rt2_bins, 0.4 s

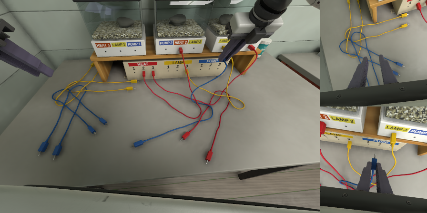R 615 -226 176, 43 6 -90, 15 -99 0, 13. L 417 379 215, 38 0 -93, -1 -100 0, 30. Base. Head 4 51. Camera 146 5 414, 63 4 -78, 7 -100 0

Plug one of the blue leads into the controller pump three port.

0 131 130 122 129 125 128 254 128 128 128 128 128 128 194 128 128 128 128 128
